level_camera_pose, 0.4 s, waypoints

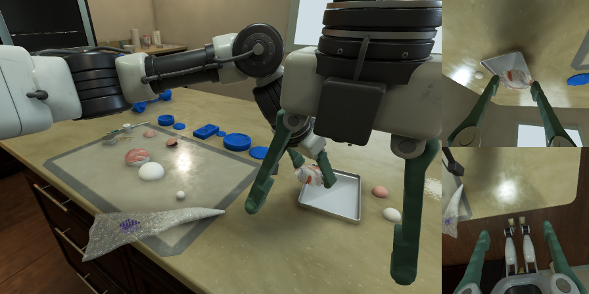R 98 185 168, 0 100 0, 83 0 -56, 124. L 221 328 470, 48 82 31, -54 -1 84, 75. Camera 1340, 0 49 87, 100 0 0
R524546292500600500583500444124 L555582367548582531446499584075

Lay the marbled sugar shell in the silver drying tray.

L569588366549582531446500584073
